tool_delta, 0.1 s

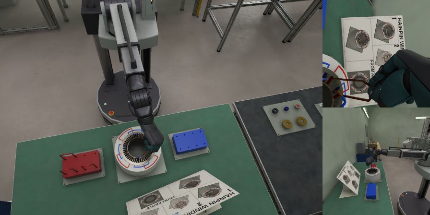R 12 849 255, -30 83 -47, 84 0 -54, 0, tips 15 39 121, 22 53 121, 7 51 123, -8 28 68, -16 29 60. Base. Camera 1081, 6 88 47, 100 -7 0

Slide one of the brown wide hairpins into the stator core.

R518500527t502516493i499495498m499492496r500500498l501501502 B500500500
